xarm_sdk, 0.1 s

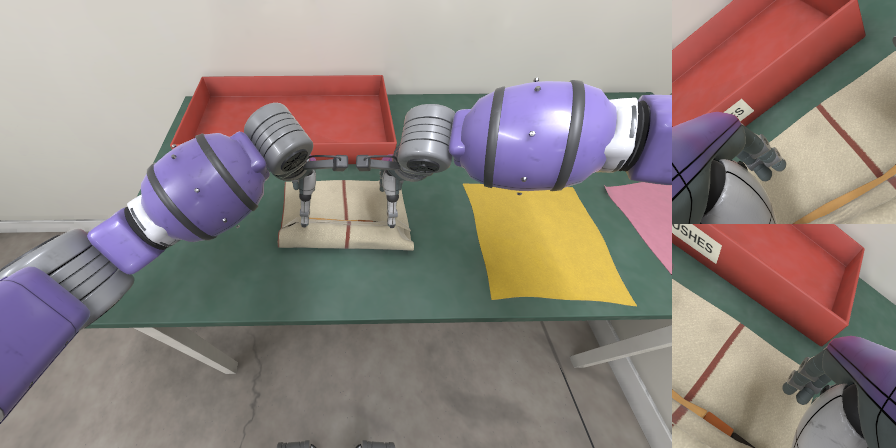R 514 -107 88, -18 0 -98, 98 -2 -18, 92, tips 15 -7 124, 21 100 125, 4 100 125, -13 100 122. L 516 58 87, -18 0 -98, -98 1 18, 91, tips 15 7 125, 21 -100 126, 4 -100 126, -13 -100 122. Base. Head 0 55. Camera 139 0 549, 57 0 -82, 0 -100 0
right.set_servo_cartesian([513.8, -106.7, 87.9, -169.6, 0.4, 89.1])
right.set_gripper_position(814)
right.move_thumb(14.6, -6.8, 124.4)
right.move_index(21.0, 100.4, 125.3)
right.move_middle(3.9, 99.9, 125.1)
right.move_ring(-12.8, 99.9, 122.0)
left.set_servo_cartesian([515.9, 58.0, 87.0, 169.6, 0.0, -90.7])
left.set_gripper_position(807)
left.move_thumb(14.6, 6.6, 124.7)
left.move_index(21.3, -99.8, 125.8)
left.move_middle(3.9, -99.5, 125.6)
left.move_ring(-12.8, -99.6, 121.8)
base.move(0.0, 0.0, 0.0)
head.move(-0.1, 55.1)

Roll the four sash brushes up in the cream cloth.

right.set_servo_cartesian([505.1, -105.6, 86.4, -173.0, 0.4, 88.8])
right.set_gripper_position(815)
right.move_thumb(14.7, -7.1, 124.4)
right.move_index(20.9, 100.5, 125.4)
right.move_middle(3.9, 100.5, 125.0)
right.move_ring(-12.7, 100.2, 121.9)
left.set_servo_cartesian([507.8, 57.5, 86.5, 173.1, 0.1, -91.3])
left.set_gripper_position(815)
left.move_thumb(14.7, 6.9, 124.8)
left.move_index(21.3, -100.2, 125.9)
left.move_middle(3.9, -100.2, 125.5)
left.move_ring(-12.8, -99.9, 121.7)
base.move(0.0, 0.1, 0.0)
head.move(0.1, 55.1)
